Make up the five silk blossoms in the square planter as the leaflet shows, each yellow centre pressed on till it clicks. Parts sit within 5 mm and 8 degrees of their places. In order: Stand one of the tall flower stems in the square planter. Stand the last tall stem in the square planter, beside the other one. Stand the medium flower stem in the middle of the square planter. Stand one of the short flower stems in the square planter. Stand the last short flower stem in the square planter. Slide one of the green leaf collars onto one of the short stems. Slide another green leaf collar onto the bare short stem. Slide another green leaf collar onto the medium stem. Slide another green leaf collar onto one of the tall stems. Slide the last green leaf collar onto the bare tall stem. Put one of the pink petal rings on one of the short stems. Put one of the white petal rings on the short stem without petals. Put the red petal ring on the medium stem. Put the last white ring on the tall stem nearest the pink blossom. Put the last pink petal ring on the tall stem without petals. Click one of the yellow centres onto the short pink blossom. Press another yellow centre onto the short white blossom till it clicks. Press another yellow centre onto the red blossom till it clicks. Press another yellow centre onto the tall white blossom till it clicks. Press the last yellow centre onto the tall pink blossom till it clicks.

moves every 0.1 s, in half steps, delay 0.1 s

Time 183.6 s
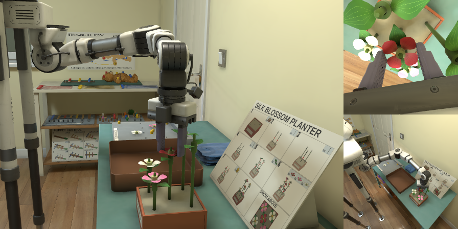C513 R500570444499600501583501444051e481503531

hold
hold
hold
hold
R500480500
R499458503
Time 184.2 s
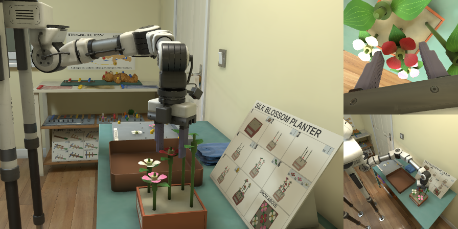C513 R500571444499600501583501444055e481503531

R497436511500504500500
R494424523500508500500
R487428549500510500500
R479446576500512500500
R476468596501514502500
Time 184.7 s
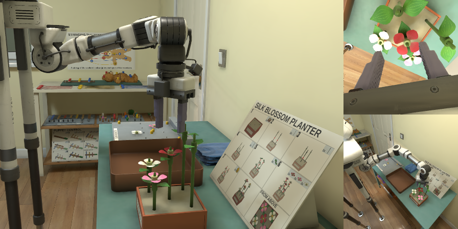C513 R499554449500600501580501440055e480495537

R473484604501514502500
R472498607501514502500
R471506610501512502500
R471514610501512502500
R472518607501514502500
